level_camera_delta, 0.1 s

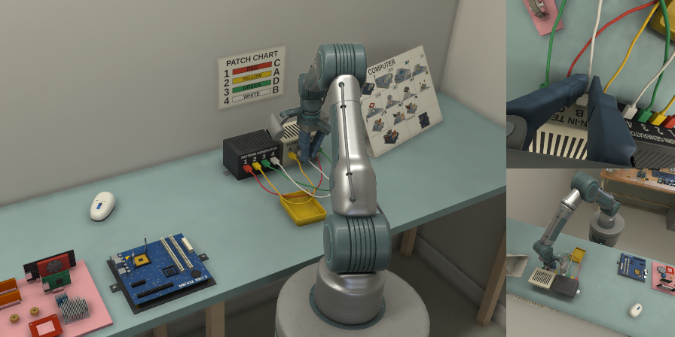R 191 1034 1612, 0 100 0, -87 0 -49, 7. Base. Camera 1909, 1 56 83, 100 -2 0

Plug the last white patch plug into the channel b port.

R498500503500500500501 B500500500
